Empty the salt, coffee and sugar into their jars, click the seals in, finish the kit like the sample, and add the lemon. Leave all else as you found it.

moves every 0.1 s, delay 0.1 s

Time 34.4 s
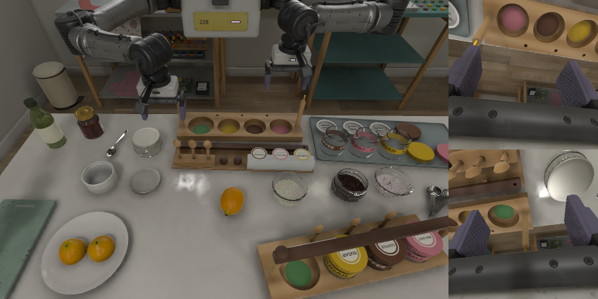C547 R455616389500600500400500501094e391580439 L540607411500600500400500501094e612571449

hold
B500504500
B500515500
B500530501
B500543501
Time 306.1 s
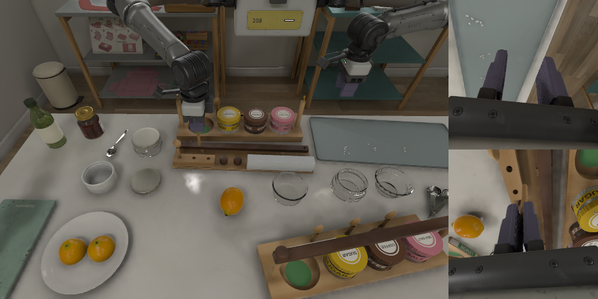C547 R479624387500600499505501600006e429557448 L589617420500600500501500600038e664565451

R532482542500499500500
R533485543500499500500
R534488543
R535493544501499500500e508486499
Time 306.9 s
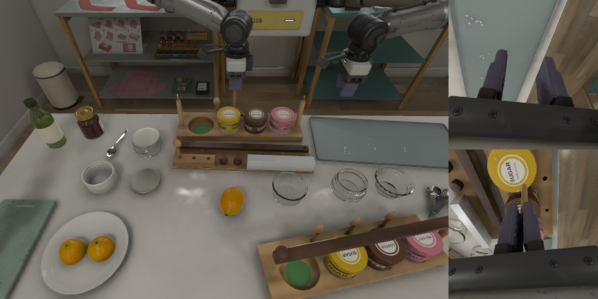C547 R506617424500600499503501600006e432544450 L589617420500600500501500600038e664565451

R516535519500499500500
R508531511
R503522505
R501512502
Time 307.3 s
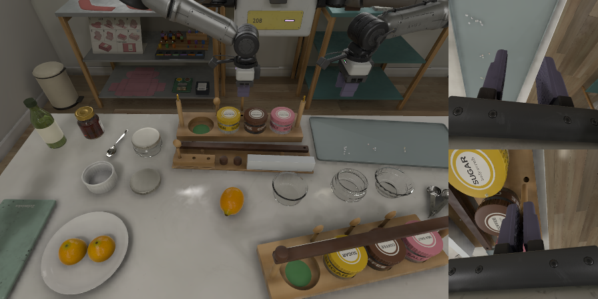C547 R512630431499600499502501600006e438549444 L589617420500600500501500600038e664565451

hold
hold
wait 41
R500502500
R501505500
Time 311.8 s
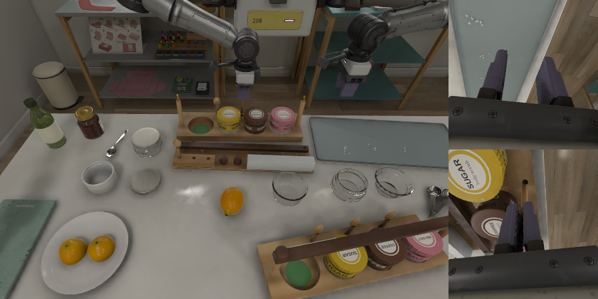C547 R512631432500600499502501600006e439551443 L589617420500600500501500600038e664565451

R501507500
R501509500e503503497
R500511500e503504497
R500512500e502505497
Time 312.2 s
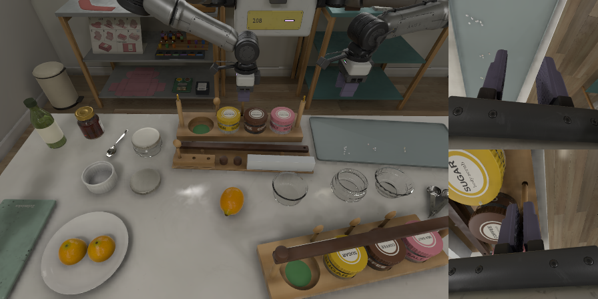C547 R513634432500600499502501600006e440552442 L589617420500600500501500600038e664565451

R500511500
R500509500
R500506500
hold
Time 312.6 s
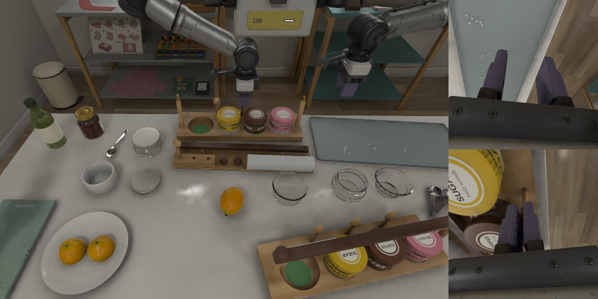C547 R513639432500600499502501600006e441555441 L589617420500600500501500600038e664565451

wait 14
R500500500500500500511
hold
hold
hold
hold
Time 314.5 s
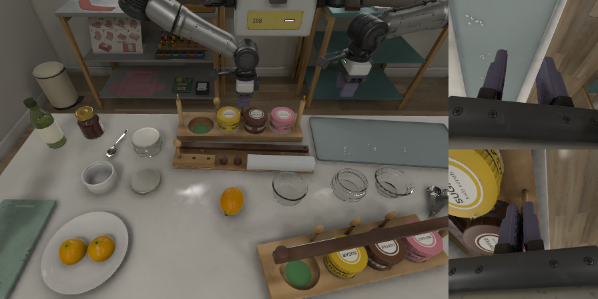C547 R513639432500600499502501600010e441555441 L589617420500600500501500600038e664565451

hold
hold
hold
hold
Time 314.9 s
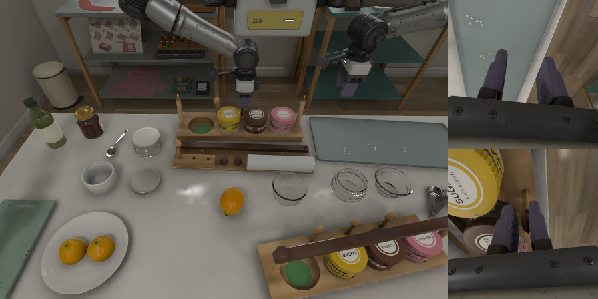C547 R513639432500600499502501600017e441555441 L589617420500600500501500600038e664565451

hold
hold
R500494500
R500486500
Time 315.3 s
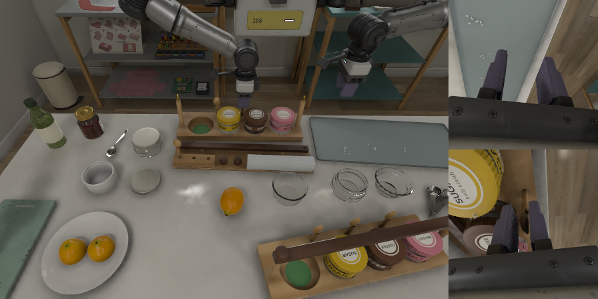C547 R513639432500600499502501600017e441555441 L589617420500600500501500600038e664565451

R498477498
R496471495
R488473487
R479481479e484491514
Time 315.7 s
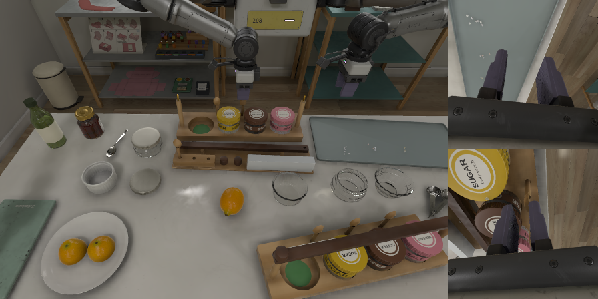C547 R511629430500600499502501600017e438550444 L589617420500600500501500600038e664565451

R470491470501501500500
R465498463
R462503461
R460503460500501500500
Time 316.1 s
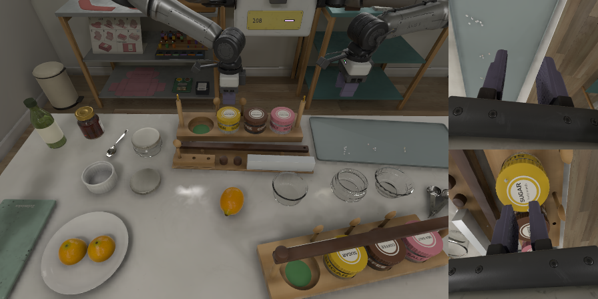C547 R498625416500600500503500600017e430550449 L589617420500600500501500600038e664565451

R460503460
R460503460e493507504
R461503460e497506501
R462503460499501500500e500509497
